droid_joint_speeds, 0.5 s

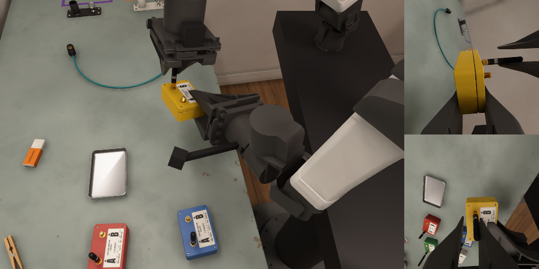R joints 31 22 78 67 82 -76, 423 -98 178, 12 24 -96, -94 -30 -19, 22. L joints 48 30 142 -74 74 -104, 385 -69 123, 43 -89 -15, -11 -22 97, 28. Camera 381 296 559, -2 -56 -83, -100 2 1

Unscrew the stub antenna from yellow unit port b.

[-0.16, 0.25, -0.38, 0.15, -0.05, 1.99, 0.70, 0.00, 0.00, 0.00, 0.00, 0.00, 0.00, 0.77]
